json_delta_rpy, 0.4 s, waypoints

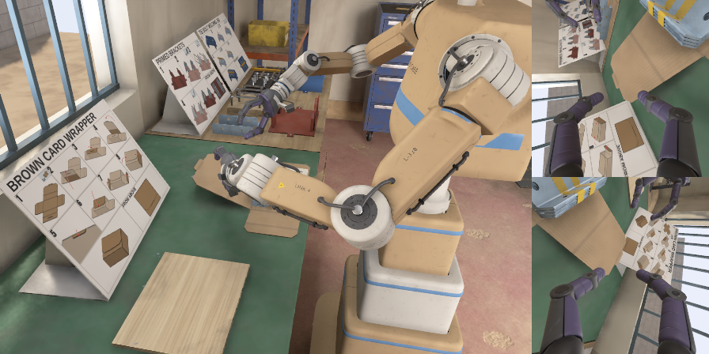R 516 -106 146, 49 75 -44, 24 37 90, 46, tips 0 -31 146, 0 31 146. L 525 110 126, 48 -76 -44, -36 29 -89, 50, tips 0 34 146, 0 -33 147. Base. Camera 259 987 664, 15 -84 -52, -98 -19 2

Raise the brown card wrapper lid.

{"right": {"position": {"x": -9.5, "y": -15.2, "z": 21.6}, "rotation": {"roll": 1.7, "pitch": 2.7, "yaw": -0.8}, "grip": 0.18, "thumb": {"thumb_x": 0.0, "thumb_y": 13.9, "thumb_z": -1.7}, "index": {"index_x": 0.0, "index_y": -15.9, "index_z": -2.2}}, "left": {"position": {"x": 9.7, "y": 4.8, "z": -23.3}, "rotation": {"roll": -6.4, "pitch": 14.2, "yaw": 7.5}, "thumb": {"thumb_x": 0.0, "thumb_y": -0.2, "thumb_z": 0.0}, "index": {"index_x": 0.0, "index_y": -0.1, "index_z": -0.1}}}
